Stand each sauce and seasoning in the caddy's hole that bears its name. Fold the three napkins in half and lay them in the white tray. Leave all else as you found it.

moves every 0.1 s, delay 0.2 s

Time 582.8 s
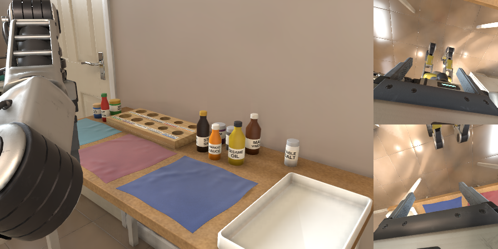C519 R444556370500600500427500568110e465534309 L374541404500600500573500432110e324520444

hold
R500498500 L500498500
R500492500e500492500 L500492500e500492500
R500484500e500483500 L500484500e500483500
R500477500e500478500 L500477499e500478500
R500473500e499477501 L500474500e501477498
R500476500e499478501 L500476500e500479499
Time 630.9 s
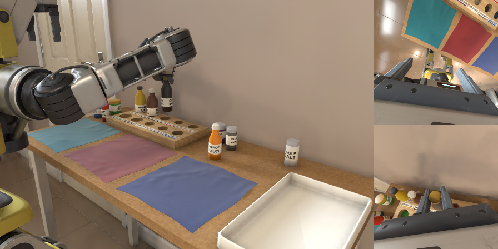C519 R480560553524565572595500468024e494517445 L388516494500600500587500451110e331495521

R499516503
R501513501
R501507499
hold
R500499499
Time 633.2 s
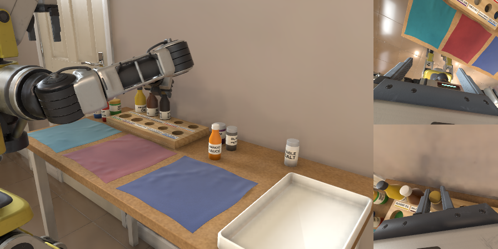C519 R478575557523564573595500470026e492524452 L388516494500600500587500451110e331495522

hold
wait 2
R499497496
R497492491
R495486485
R494484480
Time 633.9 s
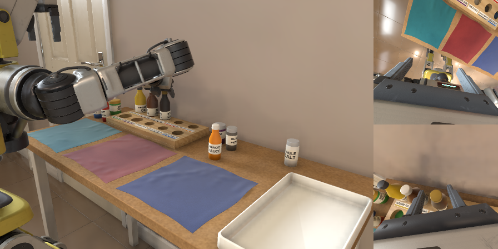C519 R478575556523564573595500470055e493524451 L388516494500600500587500451110e331495521

R497484476500501500500
R499485473499502500500
R504488468499504500500e509489476
R509492463500506500500e510491472
R512494460500508500500
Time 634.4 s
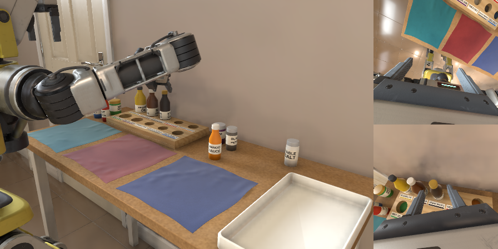C519 R476566543524564573595500468055e497520442 L388516494500600500587500451110e331495522

R512496461500508500500
R511497466499507500500
R510498472499506501500
R507498479500504500500
R505499486500503500500
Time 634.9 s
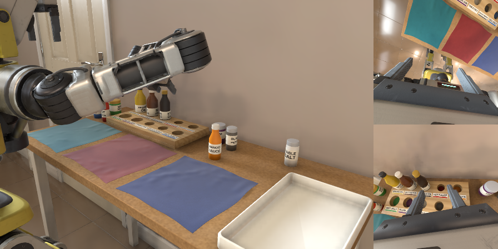C519 R482563523534564569590500456055e502518427 L388516494500600500587500451110e331495522

R502499493
hold
hold
hold
R504501496500501500500
R507502490500503500500
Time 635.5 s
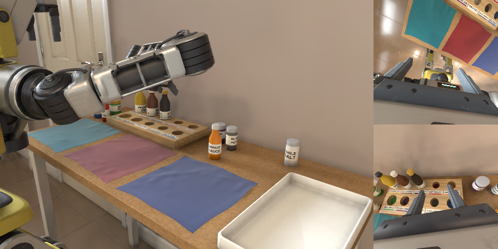C519 R483563517536564568588500453055e504518421 L388516494500600500587500451110e331495522

R511503483500505500500e502501486
R515504478500506500500
R519506472500507500500
R522507466499509500500
R523507464499510500500
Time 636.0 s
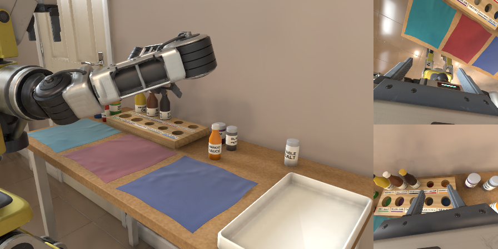C519 R488564511540564565585500447055e505520415 L388516494500600500587500451110e331495522

R523507463500510500500
R524508464500510500500
R524508465500509500500
R523509469500508500500
R521509474500506500500
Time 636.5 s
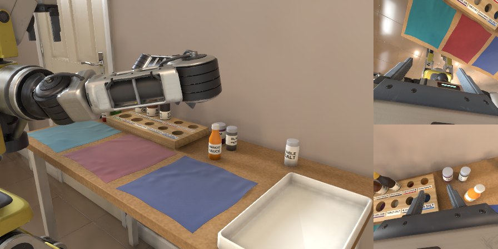C519 R501568491551564557574500433055e506529396 L388516494500600500587500451110e331495521

R521510477499505500500
R520511478499505500500
R519511480500504500500
R518510482500503500500
R514507486500503499500
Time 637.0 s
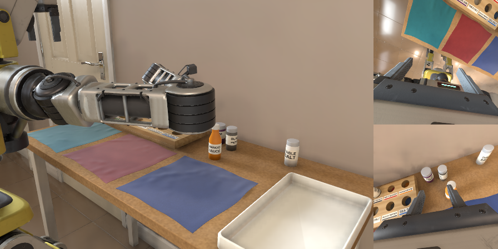C519 R512573476557565550566500425055e502538380 L388516494500600500587500451110e331495521

R509505491
R504502496500501500500
hold
R500500500
hold
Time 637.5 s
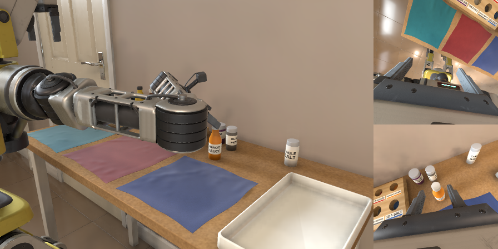C519 R519576470560564548563500422055e499543373 L388516494500600500587500451110e331495521

R500501501
R503503502
R506506504
R509509506
R510511508
R511511509
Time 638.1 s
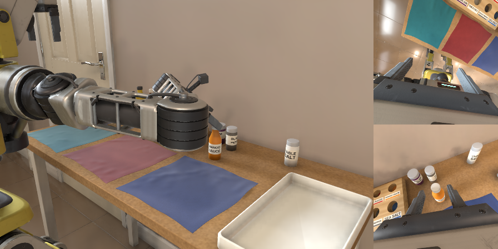C519 R520578471560564548563500422055e499542373 L388516494500600500587500451110e331495521

R510511508
R509509507
R506507505
R503504503
hold
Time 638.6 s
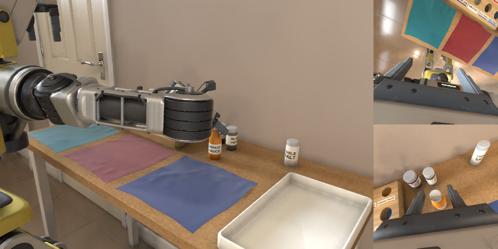C519 R526584475560564548562500422055e501541378 L388516494500600500587500451110e331495521

hold
hold
R500499500500500500460
R500499500500500500460
R500500500500500500460
hold
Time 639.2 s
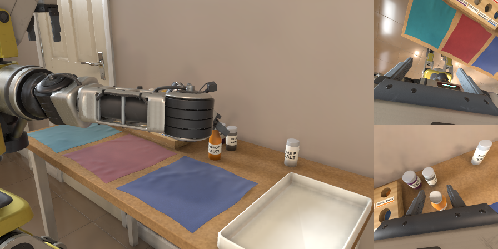C519 R526585476560564548562500422040e502540378 L388516494500600500587500451110e331495521

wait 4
R500501499
hold
hold
R500495500
R500487500
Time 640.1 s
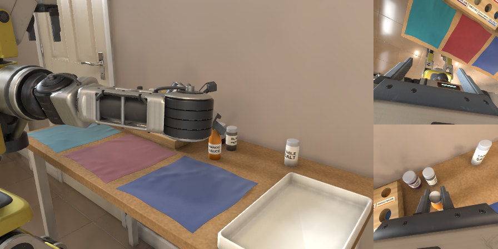C519 R526584476560564548563500422024e502541378 L388516494500600500587500451110e331495521

R500476501
R499470502
R496468509500498500500
R493471518500496500500
R488480530500494500500
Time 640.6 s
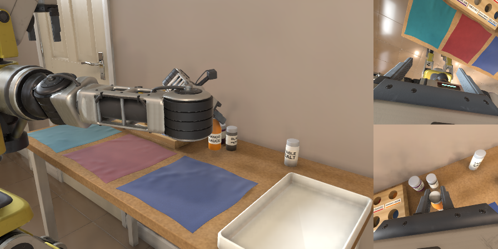C519 R526574476559565548563500422024e502540378 L388516494500600500587500451110e331495521

R483490540500493500500e510479534
R481495545501492499500e508477539
R481495545501491499500
R482497545500491500500
R484499546500491500500
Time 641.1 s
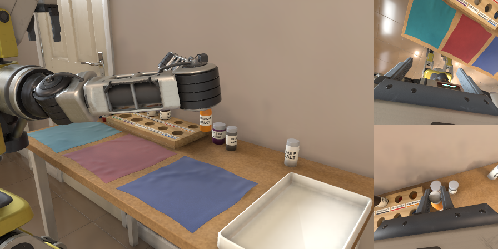C519 R518566496553564555572500431024e506531393 L388516494500600500587500451110e331495521

R486500547500491500500
R488500546501492500500
R490502541501493500500e495493534
R493505535500493500500
R496510523500495500500
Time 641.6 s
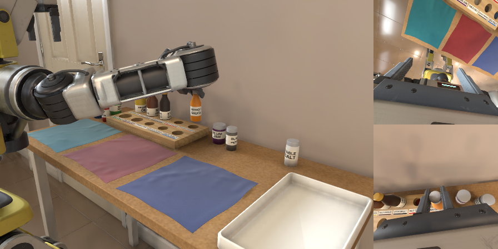C519 R510566521544564563582500443024e506525416 L388516494500600500587500451110e331495521

R498516512
R500516504
R500513501
R500508499
hold
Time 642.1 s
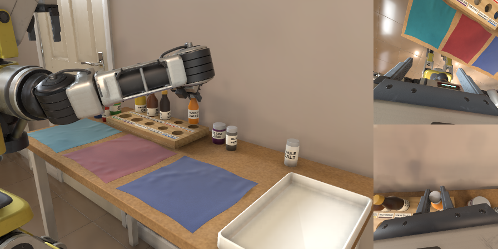C519 R509573530540564565585500448024e505525426 L388516494500600500587500451110e331495521

hold
hold
R499503500
R499507500
R499508500
R500508500
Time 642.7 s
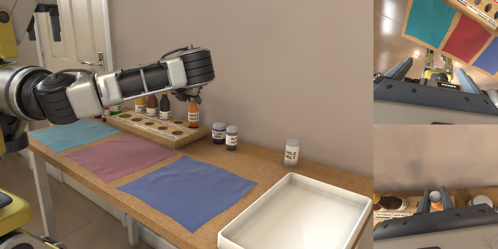C519 R508576530540564565585500448024e505527426 L388516494500600500587500451110e331495521

R499508500
R500508500
R500507500
R500507500
hold
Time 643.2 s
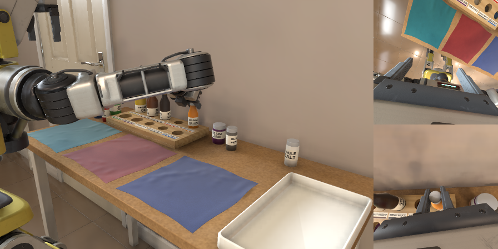C519 R508580530540564565585500448024e505529426 L388516494500600500587500451110e331495521

hold
hold
R500501499500500500536
Re500497499
hold
hold
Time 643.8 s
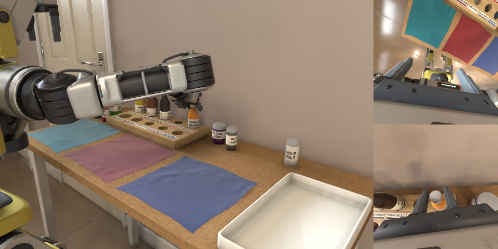C519 R508582530540564566585500448051e505530427 L388516494500600500587500451110e331495521

hold
hold
R498497497
R496493493
R493488488
R491485485
